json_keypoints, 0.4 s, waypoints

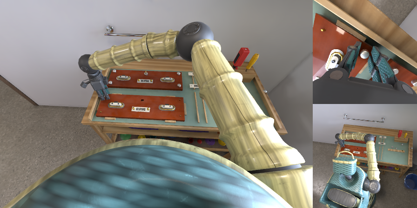R 553 437 46, 0 -1 -100, 90 43 -1, 32. Base. Camera 120 16 695, 55 13 -82, 22 -97 0
{"arm": {"points": [552.8, 438.6, 165.7, 529.4, 426.1, 45.9, 576.0, 448.1, 45.6]}, "base": [0.0, 0.0, 0.000]}

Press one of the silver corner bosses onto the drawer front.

{"arm": {"points": [551.8, 440.6, 188.9, 527.5, 428.8, 69.2, 574.3, 450.4, 68.6]}, "base": [0.1, 0.0, 0.001]}
